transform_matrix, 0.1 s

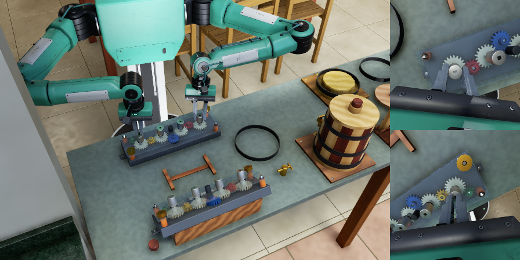R 483 -79 110, 0 0 -100, -18 -98 0, 6. L 432 156 83, 30 -9 -95, -27 -96 0, 24. Base. Camera 1423 -75 1092, -67 14 -73, 21 98 -1
right matrix: 0.983 -0.184 -0.001 0.483 -0.184 -0.983 0.001 -0.079 -0.001 -0.001 -1.000 0.110; gripper: 0.006
left matrix: 0.914 -0.275 0.298 0.432 -0.260 -0.962 -0.088 0.156 0.311 0.003 -0.950 0.083; gripper: 0.024
base: 0.000 0.000 0.000

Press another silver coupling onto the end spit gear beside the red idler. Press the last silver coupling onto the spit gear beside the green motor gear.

right matrix: 0.983 -0.184 -0.002 0.483 -0.184 -0.983 0.002 -0.080 -0.002 -0.001 -1.000 0.108; gripper: 0.008
left matrix: 0.915 -0.274 0.297 0.432 -0.261 -0.962 -0.086 0.156 0.309 0.001 -0.951 0.082; gripper: 0.000
